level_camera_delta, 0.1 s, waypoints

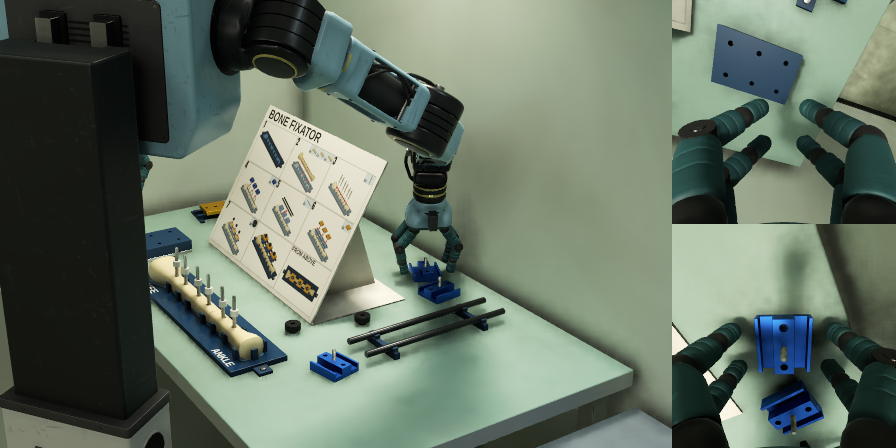R 163 767 1722, -1 99 10, 100 0 10, 69, tips 19 -43 131, 19 42 132, -19 43 131, -19 -43 131. L -409 655 1826, 1 100 0, -64 0 -77, 24, tips 19 20 131, 19 -20 131, -19 -19 131, -19 20 131. Base. Camera 795, 0 37 93, 100 0 0

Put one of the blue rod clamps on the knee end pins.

R500512500501498500499t500500500i500500500m500499500r500501500 L500500499500500501501t500500500i500499500m500500500r500500500 B500500500
